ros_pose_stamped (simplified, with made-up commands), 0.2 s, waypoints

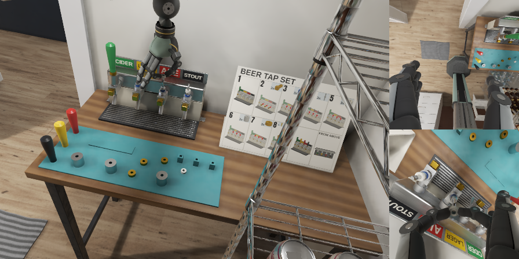R 647 -365 210, -1 0 -100, -70 71 0, 12, tips 0 -16 129, 23 88 141, 0 14 130, -23 78 145. L 537 144 543, 0 0 -100, 0 -100 0, 126, tips 0 76 145, 23 -74 147, 0 -74 147, -23 -74 147. Base. Camera -111 -552 671, 75 5 -66, 17 -98 12
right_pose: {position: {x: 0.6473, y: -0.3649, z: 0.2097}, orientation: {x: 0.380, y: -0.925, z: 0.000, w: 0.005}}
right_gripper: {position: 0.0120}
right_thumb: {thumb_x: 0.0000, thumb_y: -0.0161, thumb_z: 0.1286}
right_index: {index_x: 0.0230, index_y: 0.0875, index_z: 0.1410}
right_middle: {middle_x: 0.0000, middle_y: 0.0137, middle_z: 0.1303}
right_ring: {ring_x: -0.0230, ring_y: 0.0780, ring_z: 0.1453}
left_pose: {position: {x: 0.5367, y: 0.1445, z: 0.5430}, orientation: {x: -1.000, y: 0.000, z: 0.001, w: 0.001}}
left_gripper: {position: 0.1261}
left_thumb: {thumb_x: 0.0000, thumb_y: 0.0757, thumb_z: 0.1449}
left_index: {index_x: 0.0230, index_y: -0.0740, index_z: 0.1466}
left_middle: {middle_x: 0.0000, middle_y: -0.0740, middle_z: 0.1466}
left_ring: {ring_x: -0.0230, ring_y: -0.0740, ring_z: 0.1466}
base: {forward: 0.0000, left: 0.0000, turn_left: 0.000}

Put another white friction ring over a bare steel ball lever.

right_pose: {position: {x: 0.6477, y: -0.3643, z: 0.2074}, orientation: {x: 0.380, y: -0.925, z: 0.000, w: 0.005}}
right_gripper: {position: 0.0000}
right_thumb: {thumb_x: 0.0000, thumb_y: -0.0126, thumb_z: 0.1273}
right_index: {index_x: 0.0230, index_y: 0.0891, index_z: 0.1403}
right_middle: {middle_x: 0.0000, middle_y: 0.0084, middle_z: 0.1280}
right_ring: {ring_x: -0.0230, ring_y: 0.0783, ring_z: 0.1452}
base: {forward: 0.0001, left: 0.0000, turn_left: 0.000}
